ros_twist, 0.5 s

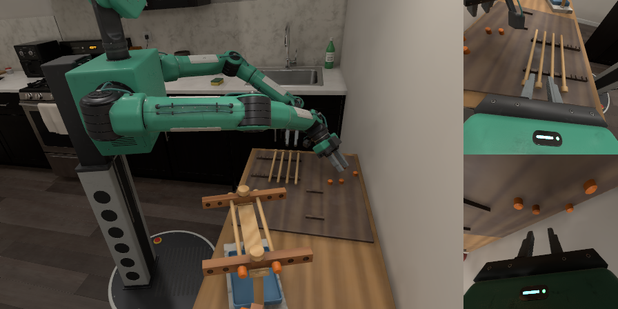R 811 -81 904, 51 -50 -71, 70 71 0, 30. L 668 154 888, -22 -82 -53, -97 25 1, 26. Base. Camera 426 -956 1504, -2 86 -51, 100 -2 -8

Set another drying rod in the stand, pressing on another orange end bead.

right_twist: {linear: {x: 0.000, y: -0.005, z: -0.002}, angular: {x: 0.00, y: 0.00, z: 0.00}}
right_gripper: {position: 0.030}
left_twist: {linear: {x: 0.000, y: 0.000, z: 0.000}, angular: {x: 0.00, y: 0.00, z: 0.00}}
left_gripper: {position: 0.026}
cmd_vel: {linear: {x: 0.000, y: 0.000}, angular: {z: 0.000}}
